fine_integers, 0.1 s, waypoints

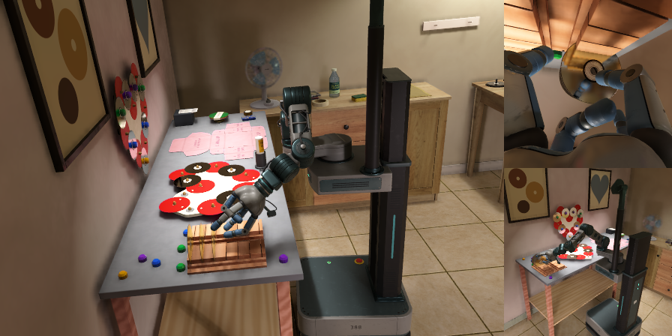R 464 551 100, 77 30 -57, 8 83 55, 131, tips 0 -75 157, 28 0 158, 0 75 158, 23 0 98. Base. Camera 240 1659 793, 9 -91 -41, -99 -6 -9
46388,55144,9979,3911,22087,6184,13072,0,-7475,15725,2842,0,15765,0,7497,15791,2328,0,9797,0,0,0

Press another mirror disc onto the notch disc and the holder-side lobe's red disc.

48460,57193,6779,1801,21902,5872,13143,0,-7533,15777,2846,0,15771,0,7512,15703,2378,0,9857,2,2,3
